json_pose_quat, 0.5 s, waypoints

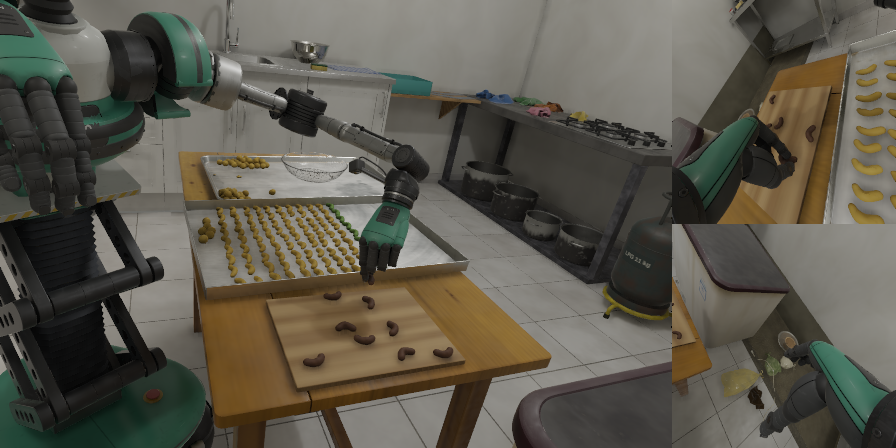R 488 -168 337, 0 0 -100, 100 0 0, 96, tips 15 -12 123, 21 106 124, 4 106 125, -13 107 122, -28 104 102. L 527 334 64, 0 1 -100, -26 97 1, 0, tips 15 -35 124, 17 -55 126, 6 -44 66, -10 -41 59, -22 -40 53. Base. Camera 903 -307 490, -54 74 -41, 76 63 13
{"right": {"position": [0.488, -0.168, 0.337], "rotation": [0.000, 0.707, 0.707, 0.001], "gripper": 0.096, "thumb": [0.015, -0.012, 0.123], "index": [0.021, 0.106, 0.124], "middle": [0.004, 0.106, 0.125], "ring": [-0.013, 0.107, 0.122], "little": [-0.028, 0.104, 0.102]}, "left": {"position": [0.527, 0.334, 0.064], "rotation": [0.001, 0.131, -0.991, -0.007], "gripper": 0.000, "thumb": [0.015, -0.035, 0.124], "index": [0.017, -0.055, 0.126], "middle": [0.006, -0.044, 0.066], "ring": [-0.010, -0.041, 0.059], "little": [-0.022, -0.040, 0.053]}, "base": [0.000, 0.000, 0.000]}

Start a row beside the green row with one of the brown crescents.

{"right": {"position": [0.488, -0.167, 0.337], "rotation": [0.000, 0.707, 0.707, 0.000]}, "left": {"position": [0.500, 0.462, 0.062], "rotation": [0.002, 0.144, -0.990, -0.008], "thumb": [0.017, -0.042, 0.122], "index": [0.018, -0.048, 0.124], "ring": [-0.011, -0.042, 0.059]}, "base": [0.000, 0.000, 0.001]}
